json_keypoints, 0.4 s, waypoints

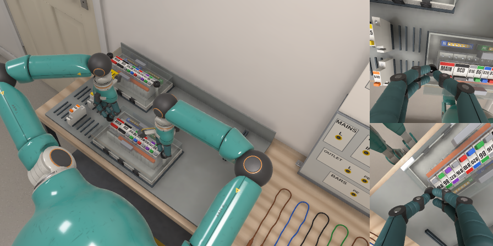R 399 95 117, 0 1 -100, 54 84 1, 3, tips 0 -11 146, 12 10 146, -12 10 146. L 380 343 115, -1 -1 -100, 13 -99 1, 4, tips 0 12 146, 12 -10 146, -12 -10 147. Base. Camera -75 -328 1126, 48 35 -80, 65 -76 6
{"right": {"points": [398.9, 93.8, 237.0, 392.7, 85.0, 116.9, 405.4, 104.7, 117.1], "thumb": [0.0, -10.9, 145.7], "index": [11.5, 9.7, 146.3], "middle": [-11.5, 9.6, 146.4]}, "left": {"points": [381.3, 344.2, 235.5, 381.9, 330.8, 115.6, 378.7, 354.9, 115.4], "thumb": [0.0, 11.7, 145.9], "index": [11.5, -9.8, 146.4], "middle": [-11.5, -9.6, 146.6]}, "base": [0.0, 0.0, 0.000]}

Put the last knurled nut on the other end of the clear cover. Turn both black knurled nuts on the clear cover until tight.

{"right": {"points": [398.2, 94.0, 236.4, 401.5, 83.7, 116.3, 393.7, 106.2, 116.5], "thumb": [0.0, -11.2, 145.7], "index": [11.5, 9.2, 146.4], "middle": [-11.5, 9.7, 146.3]}, "left": {"points": [380.1, 345.0, 234.8, 390.3, 337.2, 114.8, 369.3, 348.7, 114.7], "thumb": [0.0, 11.4, 145.8], "index": [11.5, -10.4, 147.1], "middle": [-11.5, -9.8, 146.5]}}
